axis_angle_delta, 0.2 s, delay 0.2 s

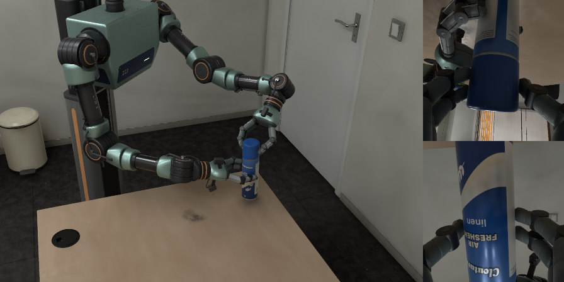R 622 -103 851, 72 67 -20, -68 73 0, 50, tips 0 -38 145, 12 29 147, -12 28 147. L 627 -98 944, -13 -75 -64, 99 -15 -2, 49, tips 0 34 145, 12 -31 146, -12 -32 146. Camera 1082 -1342 1748, -37 77 -51, 90 44 1

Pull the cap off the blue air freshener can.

right position: 0.0 0.0 0.0; gripper: 3.5; thumb: 0.0 3.3 -1.1; index: 0.0 -2.7 -0.9; middle: 0.0 -2.6 -0.9
left position: -0.1 0.0 0.6; rotation: -0.05 -1.00 -0.03 1.8; gripper: 3.4; thumb: 0.0 -3.2 -1.1; index: 0.0 2.6 -0.8; middle: 0.0 2.7 -0.8
